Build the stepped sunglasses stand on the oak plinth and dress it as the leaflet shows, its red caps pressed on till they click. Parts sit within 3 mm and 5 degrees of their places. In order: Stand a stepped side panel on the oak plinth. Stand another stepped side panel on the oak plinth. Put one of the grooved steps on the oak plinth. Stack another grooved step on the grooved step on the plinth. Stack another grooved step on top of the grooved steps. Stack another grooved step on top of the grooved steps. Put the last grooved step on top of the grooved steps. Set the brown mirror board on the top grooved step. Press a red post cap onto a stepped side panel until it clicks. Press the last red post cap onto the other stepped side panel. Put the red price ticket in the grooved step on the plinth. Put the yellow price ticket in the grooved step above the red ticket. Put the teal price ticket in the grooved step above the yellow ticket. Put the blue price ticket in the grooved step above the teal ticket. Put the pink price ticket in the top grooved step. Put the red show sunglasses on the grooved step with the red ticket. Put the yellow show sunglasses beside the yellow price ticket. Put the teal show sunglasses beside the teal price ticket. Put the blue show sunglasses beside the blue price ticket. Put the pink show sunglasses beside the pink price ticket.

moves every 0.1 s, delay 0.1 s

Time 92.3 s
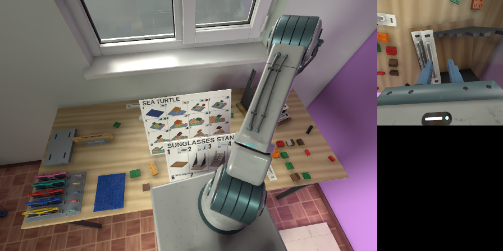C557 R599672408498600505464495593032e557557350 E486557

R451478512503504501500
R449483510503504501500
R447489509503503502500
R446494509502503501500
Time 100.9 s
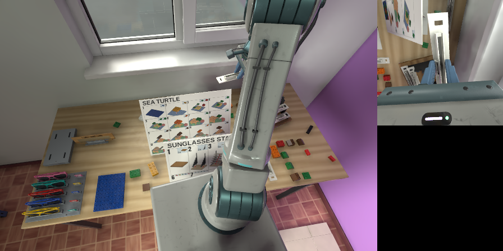C557 R564639409490597524464474590021e539532329 E486557

R555505497500497500500
R554512497500497500500
R552520497500498500500
R549527498500498500500
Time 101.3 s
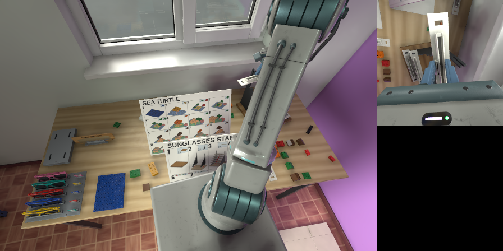C557 R584644408489597523461474589021e551538333 E486557

R544534498500498499500
R539539499
R534543499
R531546499501500500500
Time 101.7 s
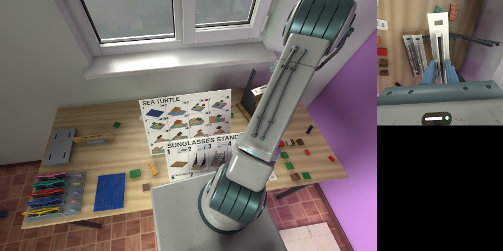C557 R601661408489597523459475588021e565549340 E486557

R526548500
R520548501
R510540505
R501530507
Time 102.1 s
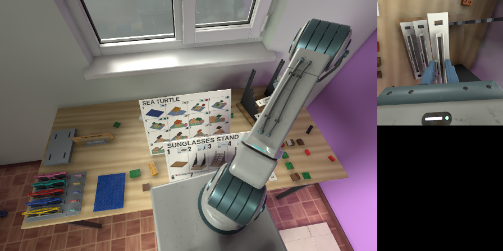C557 R610681409489597523459474588021e574564345 E486557

R497516505
hold
hold
hold
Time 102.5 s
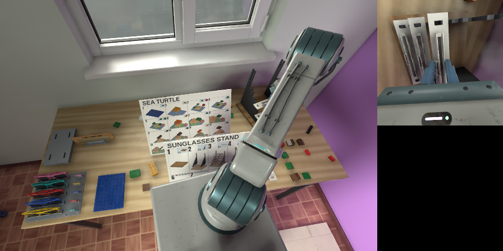C557 R609685410489597524459474588021e575567347 E486557

hold
hold
hold
R500500499
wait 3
R499501501498500499500
